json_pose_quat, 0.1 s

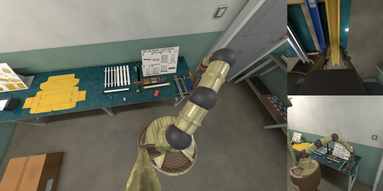R 514 -477 813, -22 -4 -98, -2 -100 5, 29. Base. Head -9 64. Camera 41 174 1726, 43 -6 -90, -15 -99 0
{"arm": {"position": [0.514, -0.477, 0.813], "rotation": [0.023, 0.994, -0.014, -0.109], "gripper": 0.029}, "base": [0.000, 0.000, 0.000], "head": [-0.151, 1.121]}

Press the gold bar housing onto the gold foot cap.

{"arm": {"position": [0.526, -0.467, 0.853], "rotation": [0.073, 0.995, -0.038, -0.051], "gripper": 0.019}}
